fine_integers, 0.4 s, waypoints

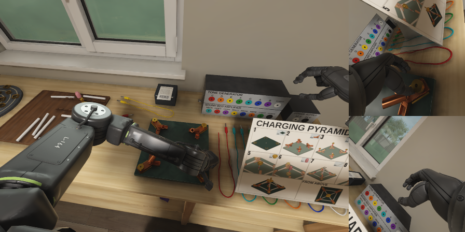R 511 -289 371, 58 27 -76, 70 32 64, 28, tips 13 19 105, 20 59 105, 5 60 105, -8 34 55, -18 33 50. L 393 -85 43, 0 1 -100, -71 70 1, 42, tips 5 -7 104, 20 -62 105, 5 -63 106, -8 -34 55, -18 -32 50. Base. Head 8 48. Camera 131 10 629, 66 9 -74, 14 -99 0
51142,-28883,37116,14282,22318,8168,2815,1292,1893,10484,1978,5937,10527,509,5999,10532,-824,3402,5545,-1813,3281,4967,39261,-8493,4336,12098,-28990,-125,4230,510,-749,10423,1953,-6207,10529,499,-6272,10569,-807,-3400,5529,-1753,-3249,5037,0,0,0,1391,8373

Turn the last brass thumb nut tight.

51112,-28987,37101,14280,22341,8106,2815,1302,1897,10487,1974,5885,10524,507,6004,10528,-828,3403,5490,-1799,3289,4969,37498,-9650,4354,12132,-29059,101,2632,1252,-2369,10350,2048,-6145,10527,496,-6234,10561,-814,-3424,5549,-1781,-3297,4988,10,-25,-5,1417,8373
